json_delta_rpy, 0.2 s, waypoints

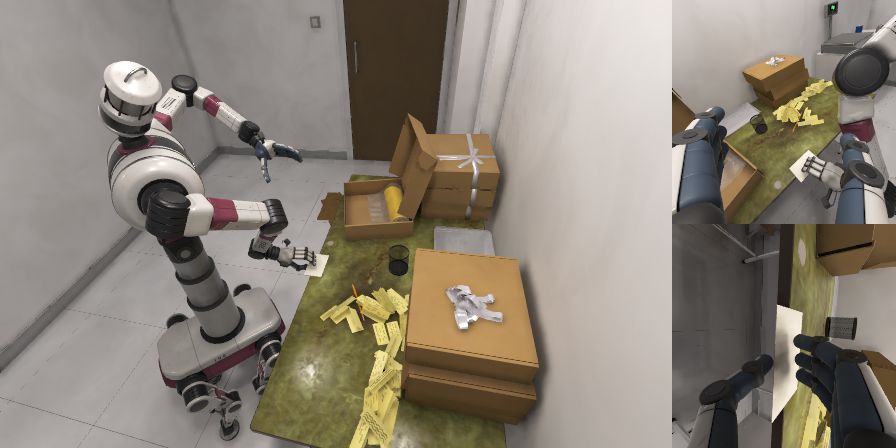R 458 -82 6, 77 -43 -47, 41 -23 89, 24, tips 0 -22 145, 23 20 146, 0 20 146, -23 20 147. L 467 48 418, 18 -92 -34, -96 -8 -28, 126, tips 0 76 145, 23 -74 147, 0 -74 147, -23 -74 147. Camera 106 -1087 1078, 34 69 -64, 86 -51 -9

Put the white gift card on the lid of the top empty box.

{"right": {"position": {"x": -0.1, "y": 0.0, "z": 0.0}, "grip": 0.14, "thumb": {"thumb_x": 0.0, "thumb_y": 5.0, "thumb_z": 0.0}, "index": {"index_x": 0.0, "index_y": -4.0, "index_z": 0.0}, "middle": {"middle_x": 0.0, "middle_y": -5.0, "middle_z": 0.0}, "ring": {"ring_x": 0.0, "ring_y": -5.0, "ring_z": 0.0}}, "left": {"position": {"x": -0.1, "y": 0.0, "z": -0.1}}}
